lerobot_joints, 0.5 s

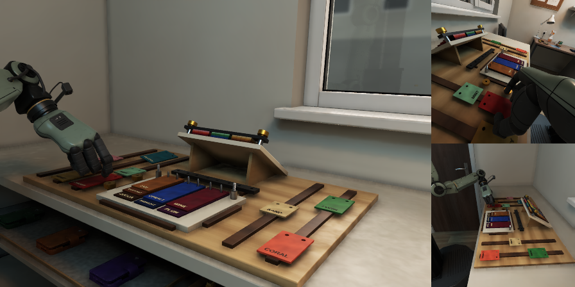R joints -20 1 102 -44 -107 123, 502 -20 43, 35 -12 -93, -31 -95 0, 35, tips 20 19 136, 21 93 137, 8 52 89, -13 48 80. Torso joints 701. Camera -167 -533 277, 93 31 -20, 32 -95 3
{"j1.pos": -19.7, "j2.pos": 0.7, "j3.pos": 102.2, "j4.pos": -43.6, "j5.pos": -107.2, "j6.pos": 123.2, "grip.pos": 30, "thumb_x.pos": 19.9, "thumb_y.pos": 19.1, "thumb_z.pos": 135.9, "index_x.pos": 20.6, "index_y.pos": 93.5, "index_z.pos": 136.8, "middle_x.pos": 8.1, "middle_y.pos": 52.3, "middle_z.pos": 89.1, "ring_x.pos": -13.3, "ring_y.pos": 48.4, "ring_z.pos": 79.8, "t1.pos": 700.8}

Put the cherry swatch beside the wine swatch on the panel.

{"j1.pos": -19.4, "j2.pos": 0.7, "j3.pos": 99.5, "j4.pos": -43.0, "j5.pos": -105.0, "j6.pos": 124.9, "grip.pos": 30, "thumb_x.pos": 19.8, "thumb_y.pos": 19.1, "thumb_z.pos": 135.9, "index_x.pos": 20.7, "index_y.pos": 93.4, "index_z.pos": 136.8, "middle_x.pos": 8.1, "middle_y.pos": 52.3, "middle_z.pos": 89.2, "ring_x.pos": -13.2, "ring_y.pos": 48.4, "ring_z.pos": 79.9, "t1.pos": 700.8}
